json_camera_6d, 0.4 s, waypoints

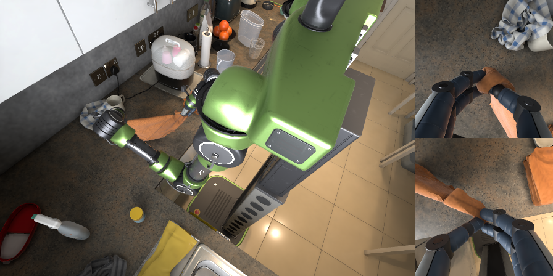R -99 -123 1016, -35 35 87, 64 -59 49, 0, tips 0 -8 145, 12 3 146, -12 3 146. L -399 -36 908, -38 32 87, 16 -90 40, 0, tips 0 8 145, 12 -5 147, -12 -4 147. Base. Camera 1903, 9 -54 -84
{"right": {"position": [-0.099, -0.123, 1.016], "rotation": [-0.686, -0.727, 0.020, 0.640, -0.590, 0.492], "gripper": 0.000, "thumb": [0.000, -0.008, 0.145], "index": [0.012, 0.003, 0.146], "middle": [-0.012, 0.003, 0.146]}, "left": {"position": [-0.399, -0.036, 0.908], "rotation": [-0.908, -0.297, -0.294, 0.164, -0.900, 0.404], "gripper": 0.000, "thumb": [0.000, 0.008, 0.145], "index": [0.012, -0.005, 0.147], "middle": [-0.012, -0.004, 0.147]}, "base": [0.000, 0.000, 0.000]}

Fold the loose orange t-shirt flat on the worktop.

{"right": {"position": [-0.094, -0.132, 0.981], "rotation": [-0.632, -0.773, -0.048, 0.655, -0.567, 0.500], "gripper": 0.000, "thumb": [0.000, 0.020, 0.127], "index": [0.012, -0.018, 0.134], "middle": [-0.012, -0.020, 0.133]}, "left": {"position": [-0.384, -0.020, 0.867], "rotation": [-0.895, -0.272, -0.353, 0.131, -0.918, 0.375], "gripper": 0.000, "thumb": [0.000, -0.021, 0.127], "index": [0.012, 0.018, 0.134], "middle": [-0.012, 0.019, 0.134]}, "base": [0.000, 0.000, 0.000]}
